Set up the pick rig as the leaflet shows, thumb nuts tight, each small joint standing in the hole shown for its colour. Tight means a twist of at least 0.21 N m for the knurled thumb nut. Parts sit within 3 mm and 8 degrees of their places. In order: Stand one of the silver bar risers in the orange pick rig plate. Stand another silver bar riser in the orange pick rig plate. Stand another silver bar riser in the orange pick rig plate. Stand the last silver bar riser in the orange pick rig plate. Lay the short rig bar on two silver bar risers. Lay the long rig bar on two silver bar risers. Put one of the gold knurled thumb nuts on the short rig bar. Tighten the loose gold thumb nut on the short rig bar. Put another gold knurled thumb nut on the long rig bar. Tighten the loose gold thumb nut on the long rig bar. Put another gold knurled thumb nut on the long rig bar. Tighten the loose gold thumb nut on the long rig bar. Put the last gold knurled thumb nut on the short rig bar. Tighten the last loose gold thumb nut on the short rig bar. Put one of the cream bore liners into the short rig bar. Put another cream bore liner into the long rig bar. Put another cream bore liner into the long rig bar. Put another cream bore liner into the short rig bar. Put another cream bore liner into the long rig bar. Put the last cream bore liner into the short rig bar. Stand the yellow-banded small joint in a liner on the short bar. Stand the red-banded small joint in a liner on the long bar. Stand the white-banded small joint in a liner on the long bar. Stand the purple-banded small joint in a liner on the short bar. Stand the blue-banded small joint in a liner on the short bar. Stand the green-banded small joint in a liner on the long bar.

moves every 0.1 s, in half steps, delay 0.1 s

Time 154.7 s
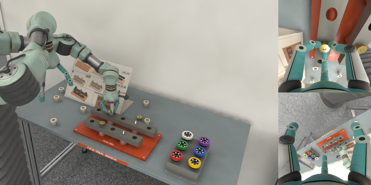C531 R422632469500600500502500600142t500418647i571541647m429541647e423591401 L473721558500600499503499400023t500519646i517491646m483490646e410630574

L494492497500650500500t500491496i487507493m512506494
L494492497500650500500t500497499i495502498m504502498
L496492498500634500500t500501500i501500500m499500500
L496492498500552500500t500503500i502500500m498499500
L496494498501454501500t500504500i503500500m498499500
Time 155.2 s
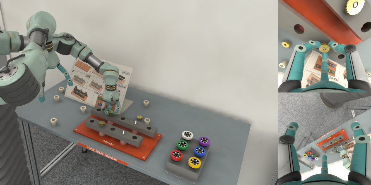C531 R422632469500600500502500600142t500418647i571541647m429541647e423591401 L473720558500600499418499442027t500521646i519489647m480489646e411629573

L496496498501380501500t500504500i503499500m497498500
L496498498501354501500t500505500i504497500m496498500
L497498500501350499500
L497496500501350499500t500503500
L496496498501350499500t500502501
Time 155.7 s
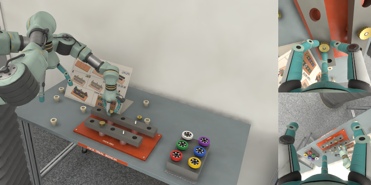C531 R422632469500600500502500600142t500418647i571541647m429541647e423591401 L473720558500600499492499400037t500527646i523487646m477487646e410630573

L496494498500350500500t500501501i501499500
L496496498500350500500
L496496498500350500500
L496496498500348500500
L497496497500348500500
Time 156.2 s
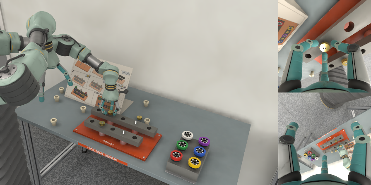C531 R422632469500600500502500600142t500418647i571541647m429541647e423591401 L472720558500600499592500460039t500528647i524486647m476486646e409632574

L497496497500350500500
L497496497500350500500
L496496498501350501500
L496496498501350501500
L497496497501350501500
